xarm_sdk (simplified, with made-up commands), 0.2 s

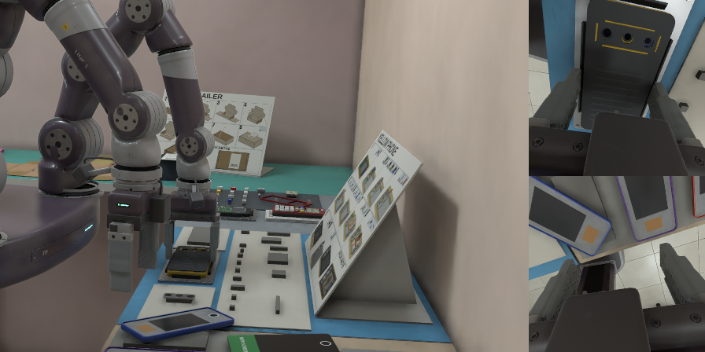R 354 -225 122, 0 0 -100, 0 -100 0, 94. L 323 178 26, 0 0 -100, 99 16 0, 79. Base. Camera 694 -1142 455, -17 97 -19, 98 18 5
right.set_servo_cartesian([354.1, -224.8, 122.4, -180.0, 0.1, 0.0])
right.set_gripper_position(850)
left.set_servo_cartesian([323.5, 178.1, 26.4, -179.8, -0.2, 99.2])
left.set_gripper_position(715)
base.move(0.0, 0.0, 0.0)

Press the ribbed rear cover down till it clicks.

right.set_servo_cartesian([354.1, -224.9, 122.3, -180.0, 0.1, 0.0])
left.set_servo_cartesian([324.1, 178.1, 32.3, -179.8, -0.1, 99.2])
